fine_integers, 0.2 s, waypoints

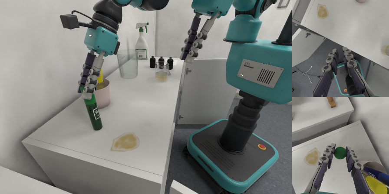R 903 -69 949, 49 8 -87, 16 -99 0, 29. L 612 5 1017, 26 -12 -96, -10 -99 10, 13. Camera 908 294 1123, -40 -75 -53, -88 48 -2
90251,-6898,94883,-29839,-2439,-7935,2908,61163,514,101706,29984,-1368,4029,1309

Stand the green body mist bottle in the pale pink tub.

90277,-6928,97487,-29734,-2690,-8028,0,63472,-788,100935,29701,-1616,4574,1308
